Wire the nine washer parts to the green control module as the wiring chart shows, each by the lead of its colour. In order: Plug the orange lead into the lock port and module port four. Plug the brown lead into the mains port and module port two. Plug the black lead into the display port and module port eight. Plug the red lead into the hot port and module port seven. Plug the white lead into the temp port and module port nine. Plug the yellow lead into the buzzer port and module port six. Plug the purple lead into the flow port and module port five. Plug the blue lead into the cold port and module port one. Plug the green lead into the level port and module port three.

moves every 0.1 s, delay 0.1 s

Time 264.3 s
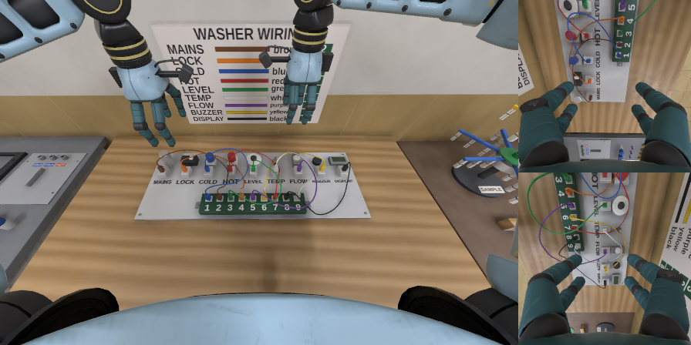C554 R524564345500600500500500600060t519462631i519538631m481538631r481462631e576509288 L449564330500600500501500400083t518550631i519450631m481451631r481549631e394524278

R501499499
hold
hold
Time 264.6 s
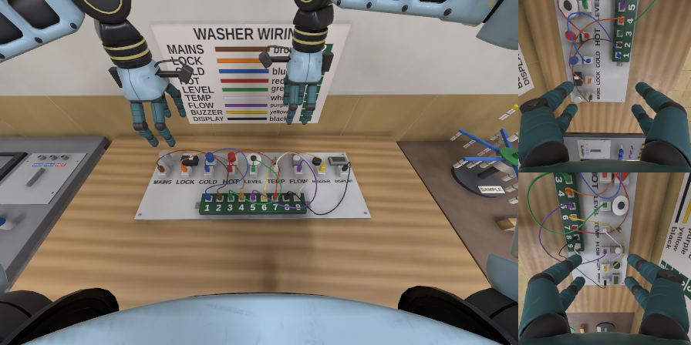C554 R524564345500600500500500600060t519462631i519538631m481538631r481462631e576509288 L449564330500600500501500400083t518550631i519450631m481451631r481549631e394524278

done
